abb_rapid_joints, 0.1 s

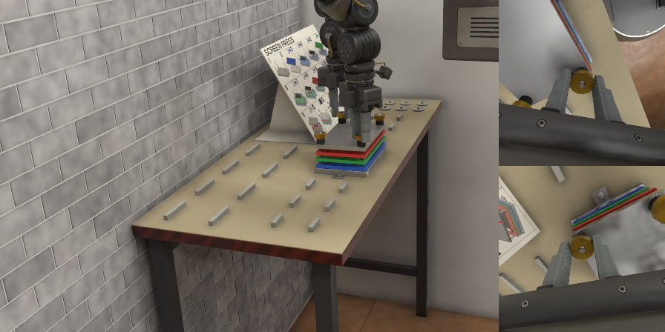R joints 87 11 -109 95 -71 -4 88, 489 -90 101, 0 0 -100, -100 7 0, 29. L joints 98 -1 -126 120 -54 -10 -96, 361 59 101, 0 0 -100, -85 53 0, 29. Torso joints 807. Base. Camera -280 1343 569, 57 -75 -35, -81 -58 -9
T_ROB_R: MoveAbsJ [87.4,11.3,-109.0,95.2,-70.7,-4.1,87.7], vmax, fine, tool0;
T_ROB_R: g_MoveTo 29.0;
T_ROB_L: MoveAbsJ [97.6,-1.3,-126.1,119.7,-54.4,-10.1,-96.4], vmax, fine, tool0;
T_ROB_L: g_MoveTo 28.7;
Set_torso [807.0];
Set_base [0.0,0.0,0.0];

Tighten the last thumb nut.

T_ROB_R: MoveAbsJ [87.4,11.4,-108.9,95.3,-70.7,-4.2,119.1], vmax, fine, tool0;
T_ROB_R: g_MoveTo 19.2;
T_ROB_L: MoveAbsJ [99.0,-2.1,-127.6,120.0,-52.3,-9.8,-127.4], vmax, fine, tool0;
T_ROB_L: g_MoveTo 19.0;
Set_torso [805.2];
